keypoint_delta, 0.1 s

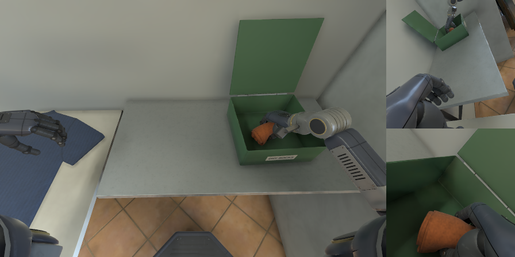R 283 520 389, -2 100 7, -32 -7 94, 21, tips 15 27 124, 21 63 125, 4 63 125, -12 58 122, -28 59 109. L -397 392 247, 13 99 5, -92 14 -38, 53, tips 15 -13 125, 21 -80 125, 4 -81 126, -12 -81 122, -28 -83 109. Base. Head 0 52. Camera 543, 0 78 62, 100 0 0

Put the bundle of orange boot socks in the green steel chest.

R500496500511503467489498533t500481501i500521501m500521501r499524501l499523501 L500500500496501498504499502t500500500i500500500m500499500r500501500l500500500 B500500500
